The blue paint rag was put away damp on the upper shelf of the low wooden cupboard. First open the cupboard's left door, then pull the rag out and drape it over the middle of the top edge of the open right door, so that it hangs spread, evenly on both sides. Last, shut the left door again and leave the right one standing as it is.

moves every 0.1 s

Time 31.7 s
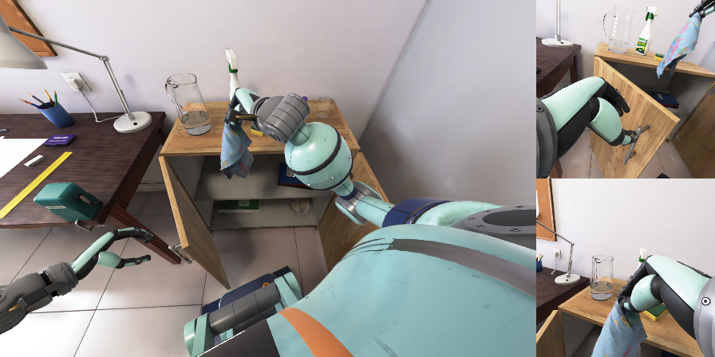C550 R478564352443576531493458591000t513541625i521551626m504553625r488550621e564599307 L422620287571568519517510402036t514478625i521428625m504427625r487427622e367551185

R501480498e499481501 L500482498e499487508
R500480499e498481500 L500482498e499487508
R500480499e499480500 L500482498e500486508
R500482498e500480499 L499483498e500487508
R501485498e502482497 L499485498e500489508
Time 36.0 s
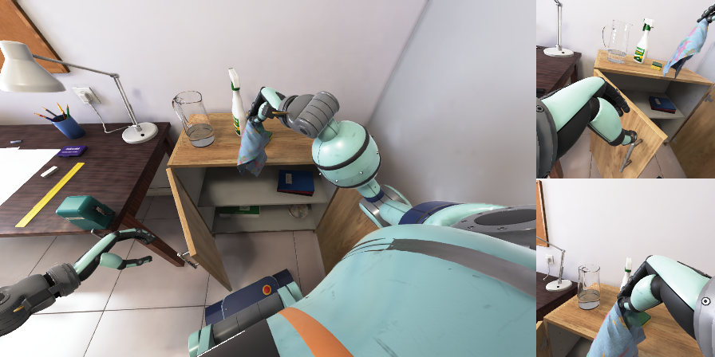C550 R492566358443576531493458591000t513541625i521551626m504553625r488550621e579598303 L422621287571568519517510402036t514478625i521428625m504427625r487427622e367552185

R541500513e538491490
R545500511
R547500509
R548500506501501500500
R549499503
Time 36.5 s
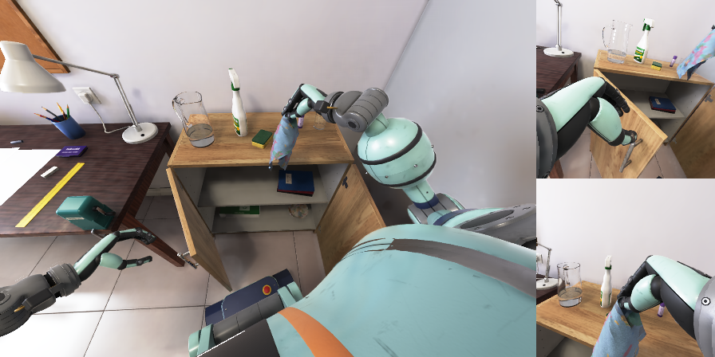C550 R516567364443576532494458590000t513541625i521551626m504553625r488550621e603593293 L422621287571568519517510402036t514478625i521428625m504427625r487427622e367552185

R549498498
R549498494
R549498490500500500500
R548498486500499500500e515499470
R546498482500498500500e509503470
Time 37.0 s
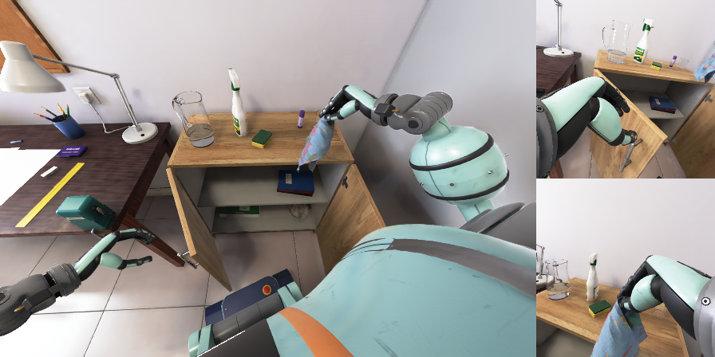C550 R545566359443576531492457590000t513541625i521551626m504553625r488550621e619589272 L422621287571568519517510402036t514478625i521428625m504427625r487427622e367552185

R545498480500497500500e506503472
R545498480500496500500
R544499479499495500500
R544499481499493500500
R545499483500492500500
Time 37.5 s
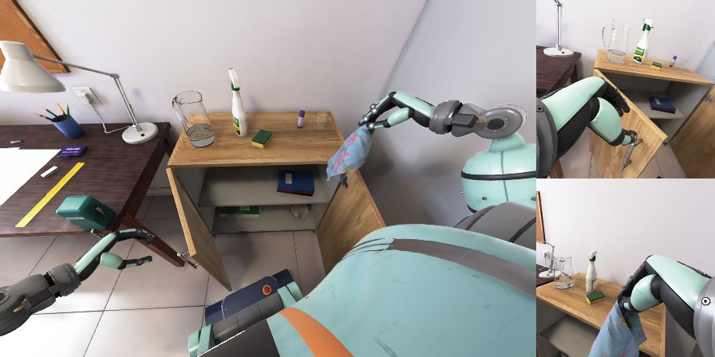C550 R569566349440576525483457589000t513541625i521551626m504553625r488550621e621592253 L422621287571568519517510402036t514478625i521428625m504427625r487427622e367552185

R544500487500492500500
R543500490499491500500
R539501493499491500500
R536501495500492500500
R530500497500493500500
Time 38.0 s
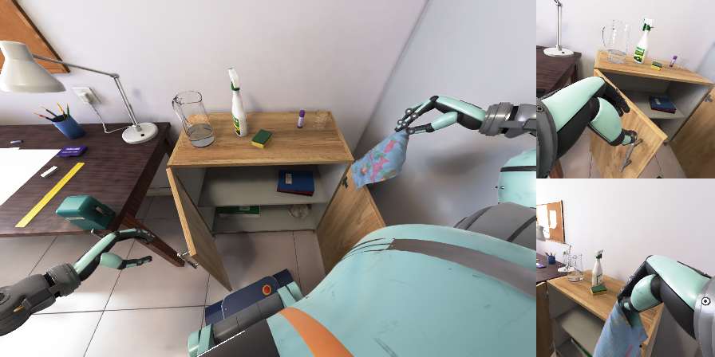C550 R589566345437576517471457586000t513541625i521551626m504553625r488550621e622591251 L422621287571568519517510402036t514478625i521428625m504427625r487427622e367552185

R525500499500494500500
R519500499500495500500
R514500499500497500500
R509500499
R505499499500499500500
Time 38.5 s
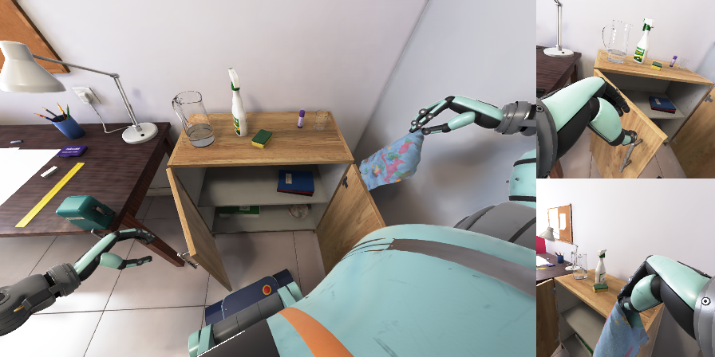C550 R599566344436576512465457583000t513541625i521551626m504553625r488550621e624588254 L422621287571568519517510402036t514478625i521428625m504427625r487427622e367552185

hold
hold
R500500499
hold
hold
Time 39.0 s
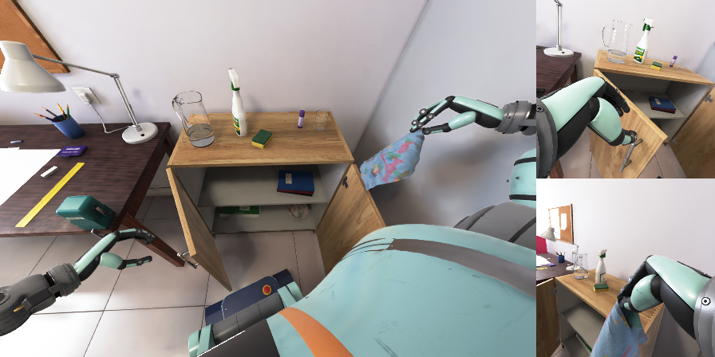C550 R599566344436576511464457583000t513541625i521551626m504553625r488550621e624588254 L422621287571568519517510402036t514478625i521428625m504427625r487427622e367552185

hold
R501499498
hold
hold
hold
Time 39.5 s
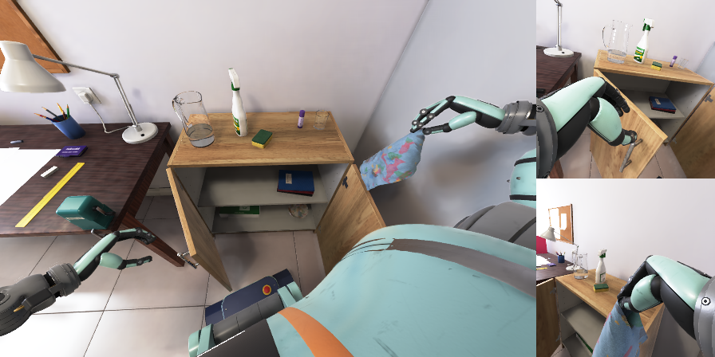C550 R599566344436576511464457583000t513541625i521551626m504553625r488550621e624588254 L422621287571568519517510402036t514478625i521428625m504427625r487427622e367552185

hold
hold
hold
hold
hold
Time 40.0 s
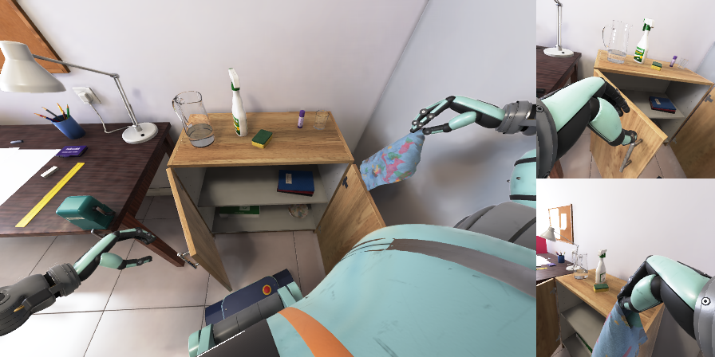C550 R599566344436576511464457583000t513541625i521551626m504553625r488550621e624588254 L422621287571568519517510402036t514478625i521428625m504427625r487427622e367552185

hold
hold
hold
hold
hold
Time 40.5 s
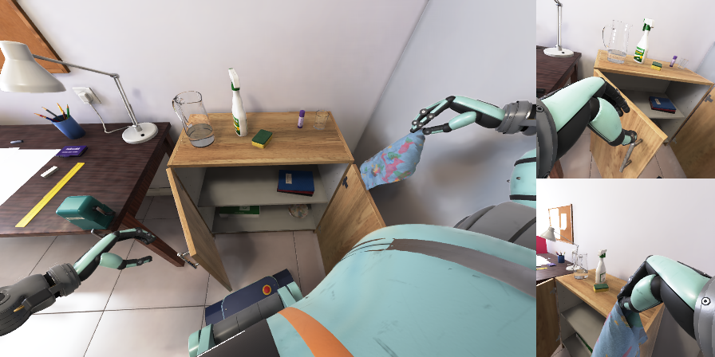C550 R599566344436576511464457583000t513541625i521551626m504553625r488550621e624588254 L422621287571568519517510402036t514478625i521428625m504427625r487427622e367552185

hold
hold
hold
hold
hold
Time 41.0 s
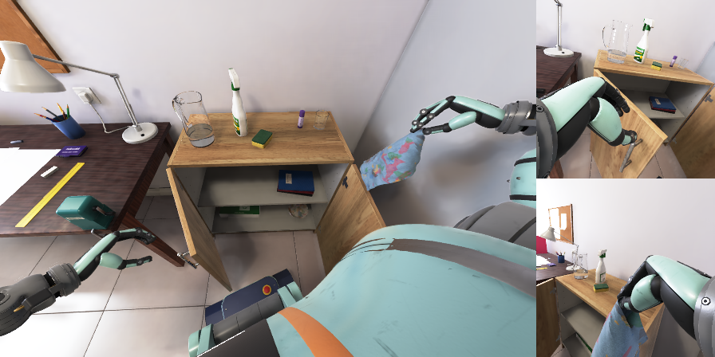C550 R599566344436576511464457583000t513541625i521551626m504553625r488550621e624588254 L422621287571568519517510402036t514478625i521428625m504427625r487427622e367552185

hold
hold
hold
hold
hold
hold
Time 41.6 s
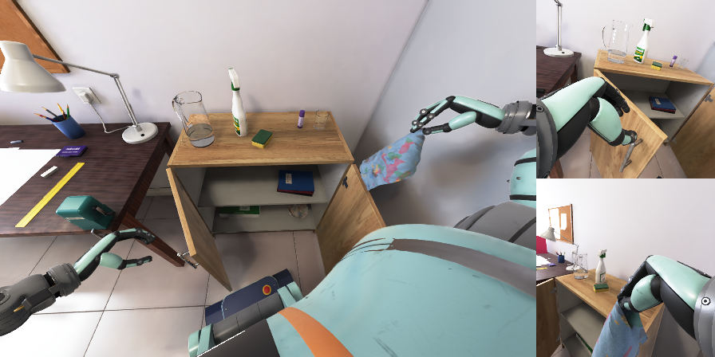C550 R599566344436576511464457583000t513541625i521551626m504553625r488550621e624588254 L422621287571568519517510402036t514478625i521428625m504427625r487427622e367552185

R500505498
R499510497
R499512497
R499512497
R500512497
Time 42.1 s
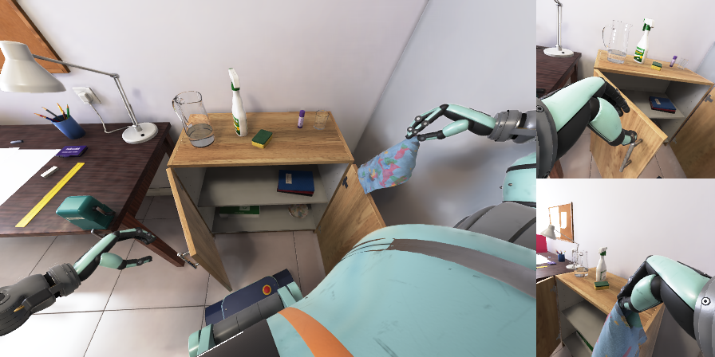C550 R599572344436576511464457583000t513541625i521551626m504553625r488550621e622591252 L422621287571568519517510402036t514478625i521428625m504427625r487427622e367552185

R501513498
R502515498
R503517497501500501500
R504522492504501501500
R503526487506503500500
